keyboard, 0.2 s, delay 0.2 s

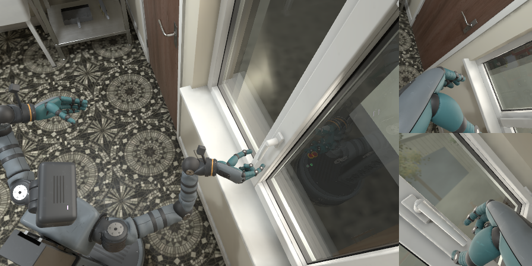R 261 929 401, 84 4 54, 53 -15 -83, 36, tips 15 12 125, 15 79 126, 6 45 79, -10 40 66, -21 39 59. L -357 922 560, 96 22 -18, -7 -41 -91, 96, tips 15 12 123, 21 -106 124, 4 -106 125, -13 -107 122, -28 -104 102. Camera 2147, 7 88 47, 100 -8 0

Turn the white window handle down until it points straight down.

R> a19 r1 s6 middle 0 -2 -3 L> a1 w1
